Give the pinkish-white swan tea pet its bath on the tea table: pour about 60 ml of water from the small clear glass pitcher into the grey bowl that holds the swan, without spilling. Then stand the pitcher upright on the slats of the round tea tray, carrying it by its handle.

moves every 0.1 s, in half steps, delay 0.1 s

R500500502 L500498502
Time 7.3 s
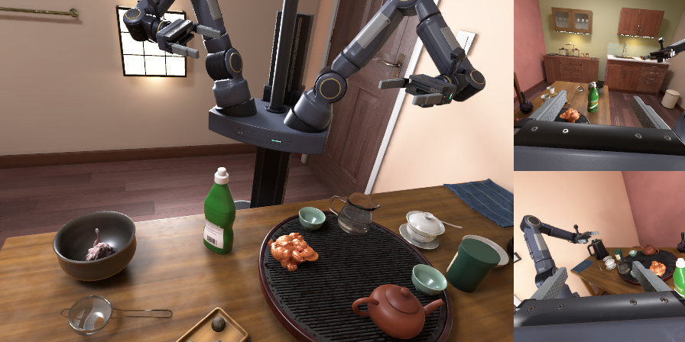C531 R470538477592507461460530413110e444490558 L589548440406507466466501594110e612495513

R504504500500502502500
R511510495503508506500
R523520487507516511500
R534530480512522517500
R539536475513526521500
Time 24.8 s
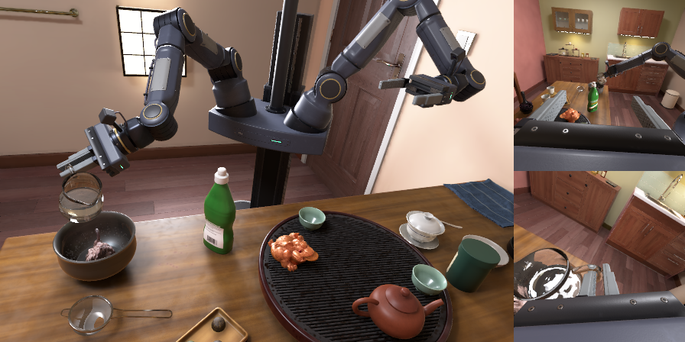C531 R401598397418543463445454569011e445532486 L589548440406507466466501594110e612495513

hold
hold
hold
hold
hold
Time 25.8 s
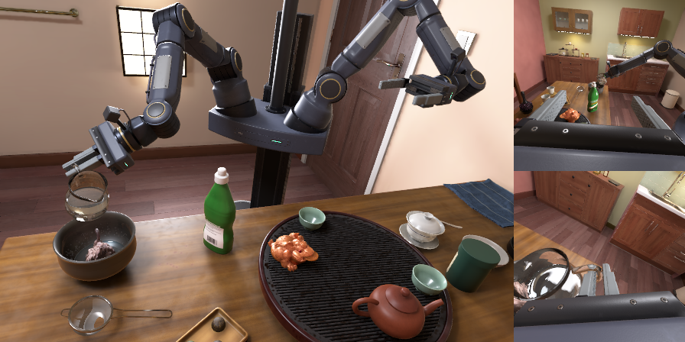C531 R403598399421545459441460570011e444530488 L589548440406507466466501594110e612495513

R557510551479492480500
R566510560479490478500
R574510563481488478500
R583512564483488478500
R588510559483488480500
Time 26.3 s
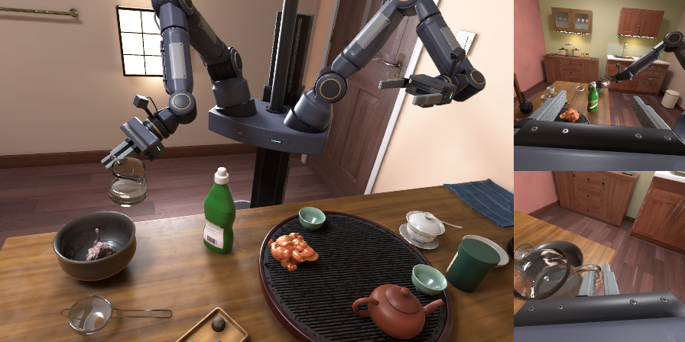C531 R420602413434550444430484569011e441518498 L589548440406507466466501594110e612495513

R592508557486488482500
R595504553490488485500
R597502548493488489500
R602496544495488493500
R606494539498488496500
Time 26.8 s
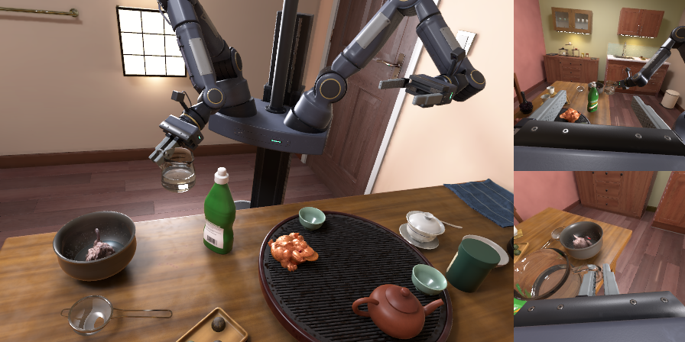C531 R445604427448552433421500561011e443511503 L589548440406507466466501594110e612495513

R607492531500490498500
R606494525500488500500
R609494515498488500500
R616496508498488498500
R617498499500488498500
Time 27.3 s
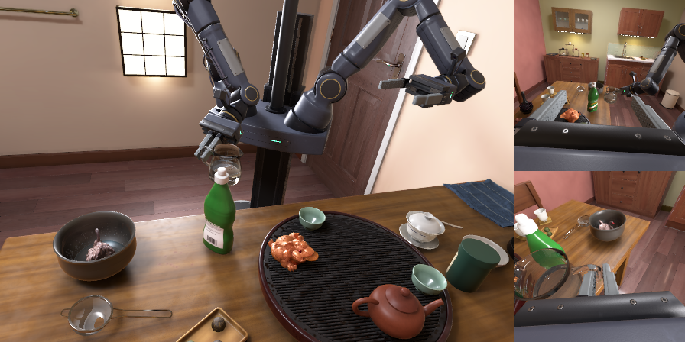C531 R473602433455552427415500553011e454510498 L589548440406507466466501594110e612495513

R612498492500488498500
R613500486498486498500
R612500480498486498500
R612502474500486498500
R611502470500488498500
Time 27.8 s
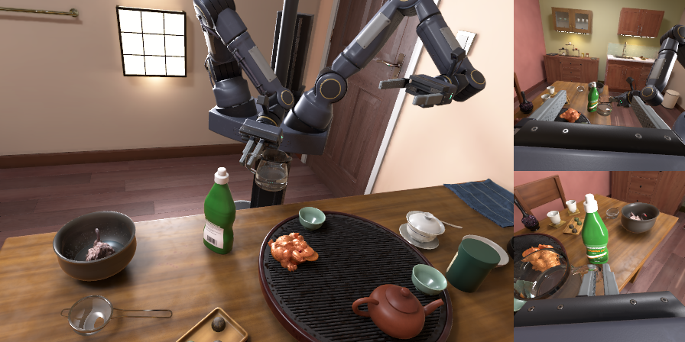C531 R503603429463552423410500543011e471515491 L589548440406507466466501594110e612495513

R610504464498488498500
R606504461498486498500
R605506457500486498500
R603506455498486498500
R605508451498486496500
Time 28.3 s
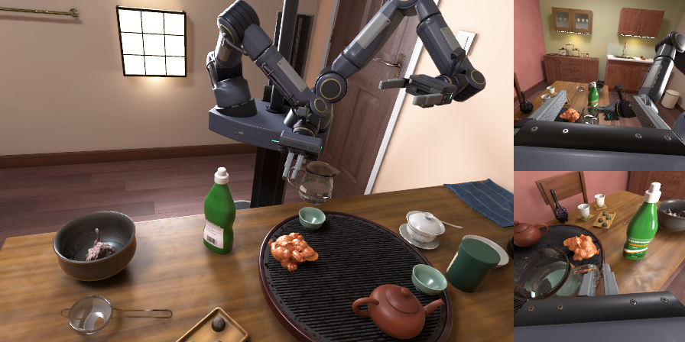C531 R532605419472552420406500533011e488524485 L589548440406507466466501594110e612495513

R598510449498488496500
R594514446500488498500
R588518447498490498500
R575522452498492498500
R560526460498494498500
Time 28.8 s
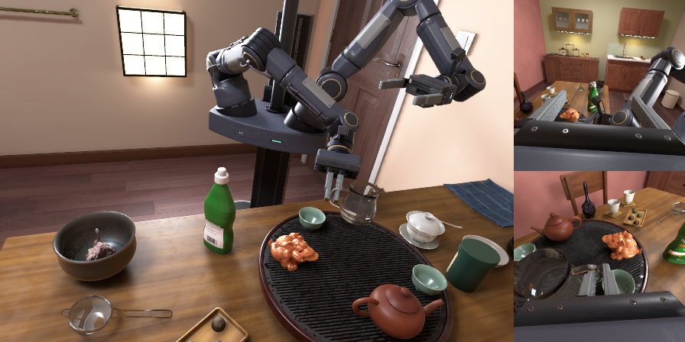C531 R557610405479552417403500524011e505539482 L589548440406507466466501594110e612495513

R542530468
R529534476
R514532486
R505528493
R500520498
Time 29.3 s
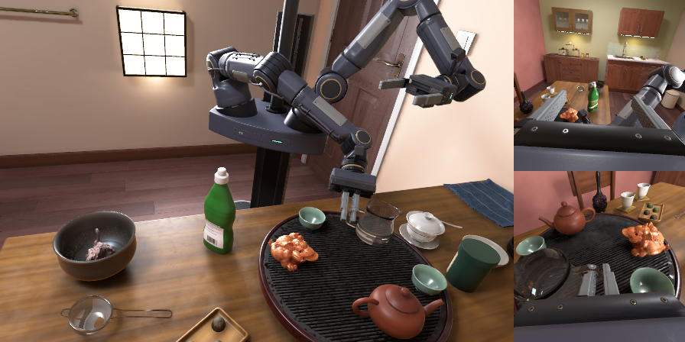C531 R566619398481552417402500522011e515553483 L589548440406507466466501594110e612495513

R498514500
R498510502
R498506502
hold
hold
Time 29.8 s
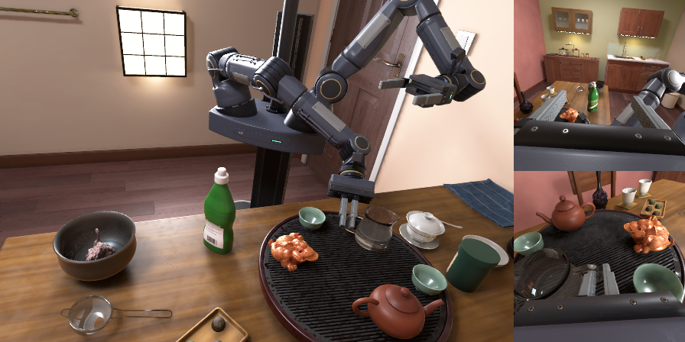C531 R566623398482552417402501522011e516557483 L589548440406507466466501594110e612495513

R498496502
hold
hold
hold
R498498502500500500517
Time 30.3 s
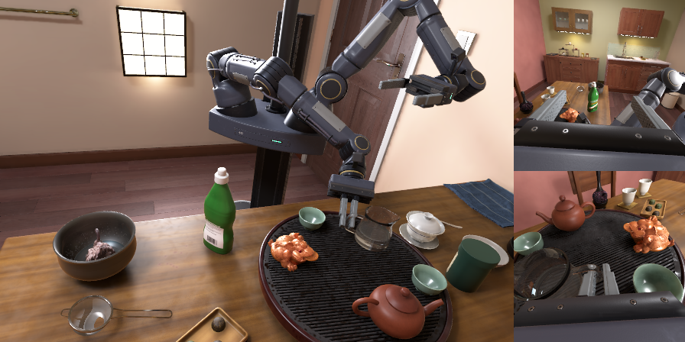C531 R566623398481552417402500522011e516557483 L589548440406507466466501594110e612495513

hold
hold
hold
hold
hold
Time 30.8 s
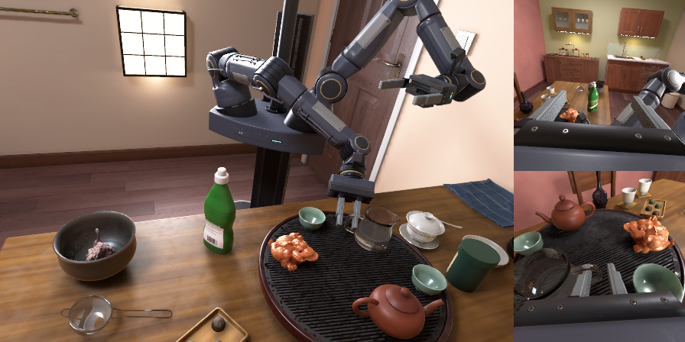C531 R566623398481552417402500522028e516557483 L589548440406507466466501594110e612495513

R501496506
R502494514
R505488524
R507478537
R510468549
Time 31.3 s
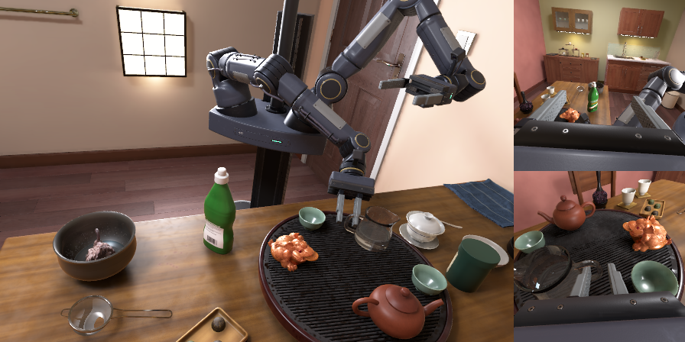C531 R566621401481552417402500522028e516555483 L589548440406507466466501594110e612495513

R511458557
R511452559500500500540
R511444555500500500540
R508440545500500500540
R506438535500500500540
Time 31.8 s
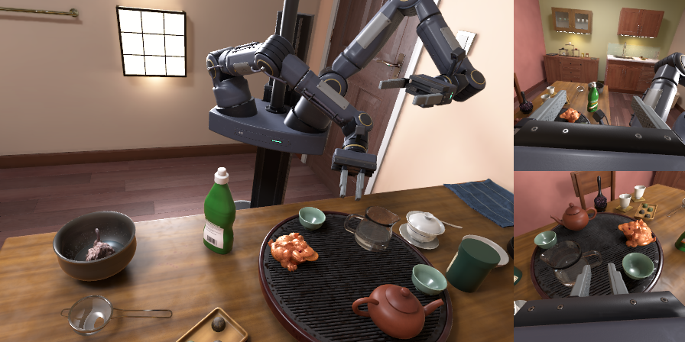C531 R570610415482552417402501522028e515543486 L589548440406507466466501594110e612495513

R503442528500500500540
R502456520500502500540
R502470514500502500540
R499486506500500500540
R498494502500500500531
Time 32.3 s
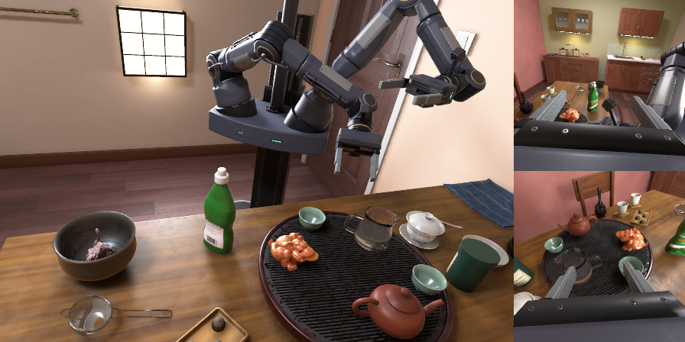C531 R571598420481552417402501522086e514534489 L589548440406507466466501594110e612495513

hold
hold
hold
hold
hold
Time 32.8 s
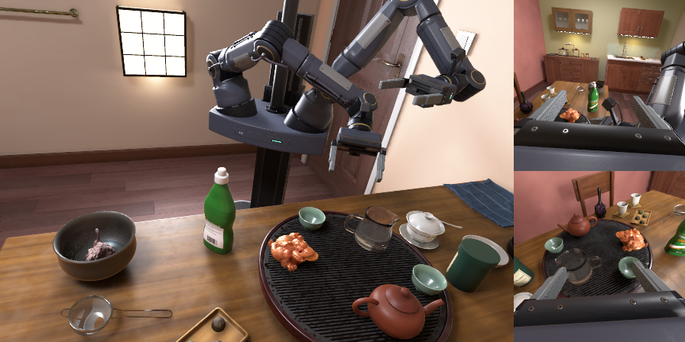C531 R571598420481552417402500522110e513534489 L589548440406507466466501594110e612495513

hold
hold
hold
R496504500500500500460
R496510499500500500460
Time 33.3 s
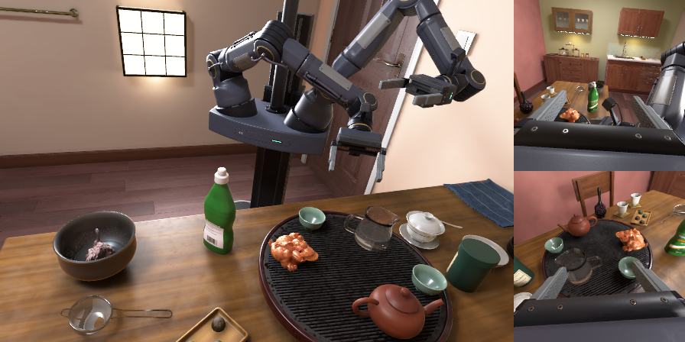C531 R571598420481552417402500522110e513534489 L589548440406507466466501594110e612495513

R498520496500500500460
R497526494
R495534493
R495534491500500500460
R497534488500500500460
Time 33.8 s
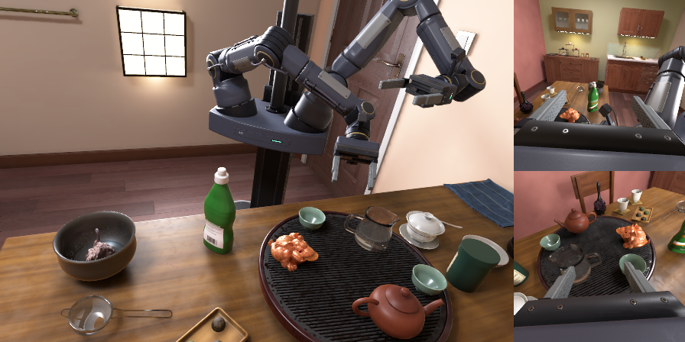C531 R570605418481552417403500522074e514537487 L589548440406507466466501594110e612495513

R496532484500498500461
R494528483
R492522481
R493520475
R492522469
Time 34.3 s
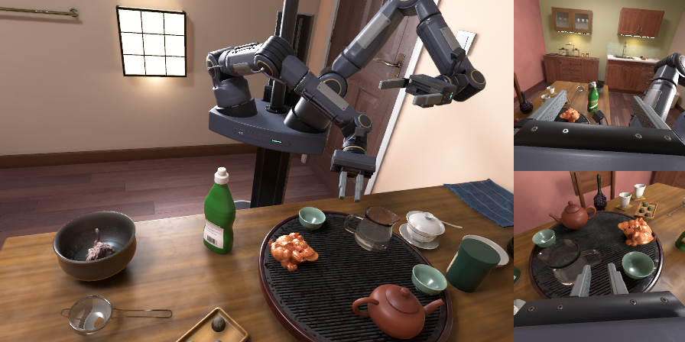C531 R569613413482553417402500521028e515543485 L589548440406507466466501594110e612495513

R490522465
R489524463500500500500
R489522463
R490522465
R493518473
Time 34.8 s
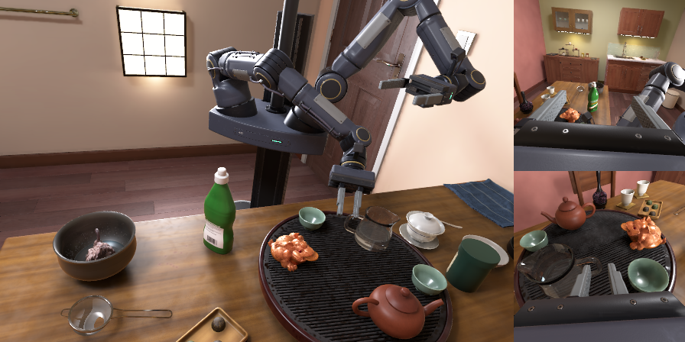C531 R567620403481553417402500522028e515551483 L589548440406507466466501594110e612495513

R493512479
R497506488
R497502494
R498502498
hold
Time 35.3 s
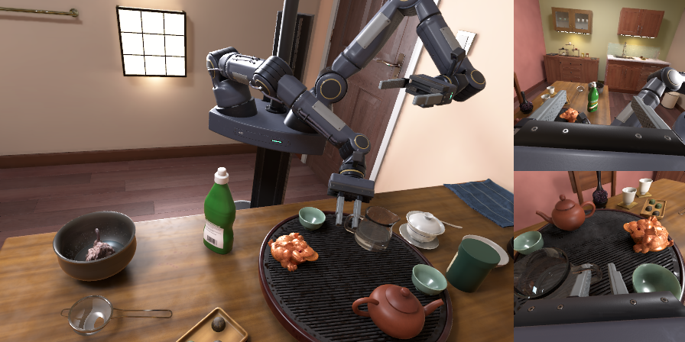C531 R566622398482553417402500522028e516556483 L589548440406507466466501594110e612495513

R498498502
R500496504500500500472
hold
hold
hold
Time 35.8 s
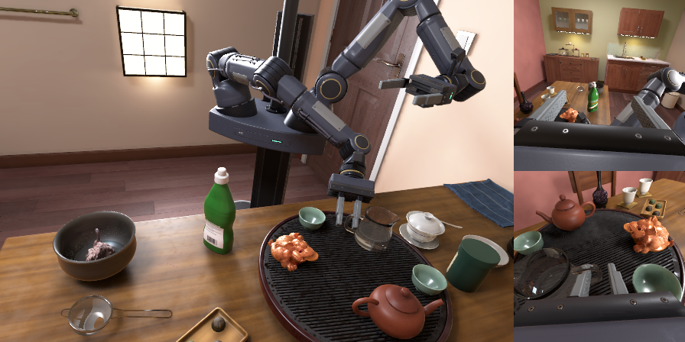C531 R566622398482553417402500522028e516556483 L589548440406507466466501594110e612495513

hold
hold
hold
R498490502
R498482502
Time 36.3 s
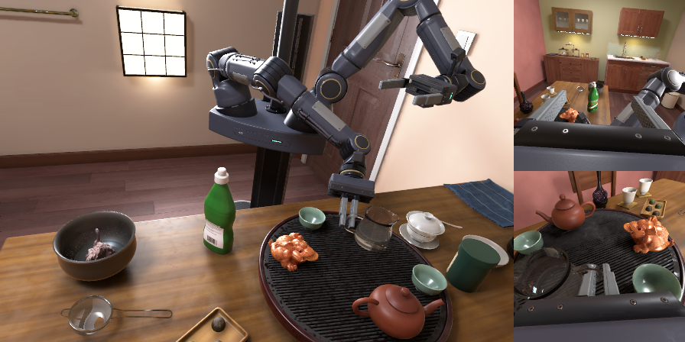C531 R566622398481553417402499522011e516557483 L589548440406507466466501594110e612495513

R498466502
R498456502
R498448502
R500450502
R500456502500500496500
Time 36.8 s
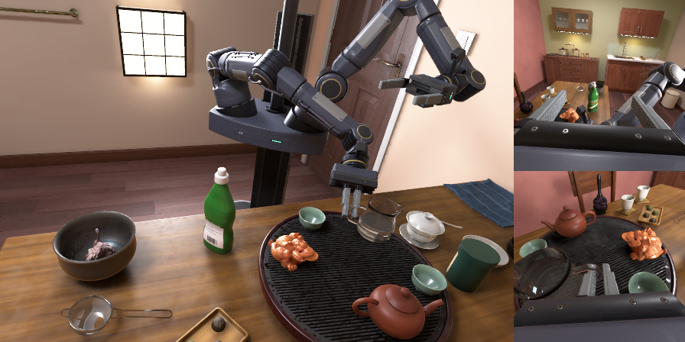C531 R565614398481553417402499521011e514552483 L589548440406507466466501594110e612495513

R500468502
R498482502
R498492502
hold
hold
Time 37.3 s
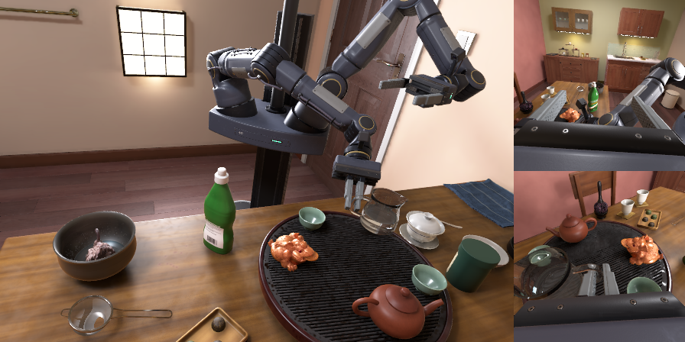C531 R566609398482553417402500522011e513548483 L589548440406507466466501594110e612495513

R485496512498502498500
R470494522498506500500
R446492535498508500500
R429492547498510500500
R412494557498512498500
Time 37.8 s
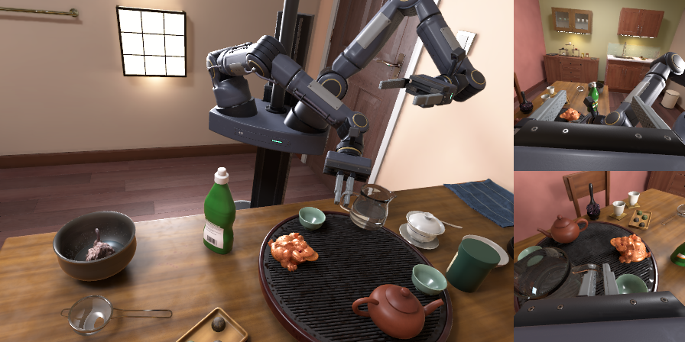C531 R558608403478552418403499525011e509543483 L589548440406507466466501594110e612495513

R405494562498514500500
R397494563498514500500
R395494562500512500500
R394496558500512498500
R394496556500514498500
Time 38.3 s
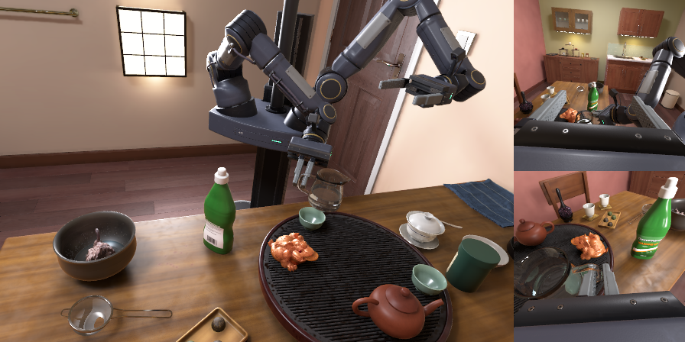C531 R533607418470551420406499535011e493529483 L589548440406507466466501594110e612495513

R390496554500514498500
R387494548500514500500
R386496542500512500500
R388496536500512500500
R383498531500514498500
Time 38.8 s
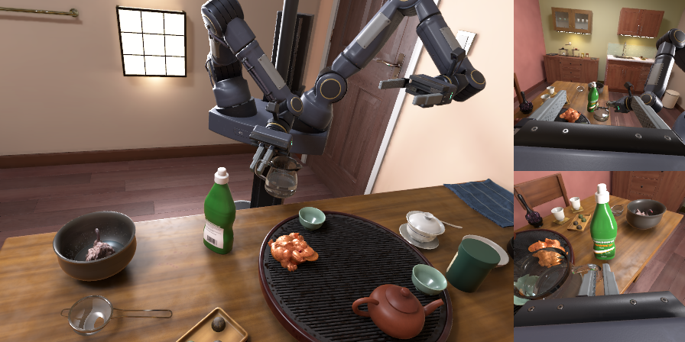C531 R504607430461551423410499545011e477520487 L589548440406507466466501594110e612495513

R384496525498514498500
R383498517498512500500
R382498509500512500500
R383498497500512498500
R388496488500512498500
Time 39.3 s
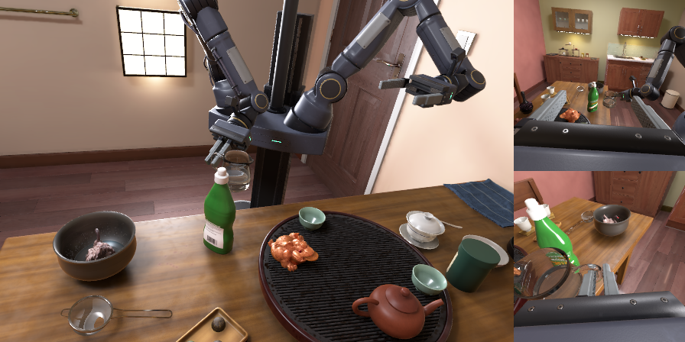C531 R474607434453552428416499554011e459514493 L589548440406507466466501594110e612495513

R387494480500512502500
R390490474501512506500
R391486465505512509500
R392482459508512513500
R398478454512510517500
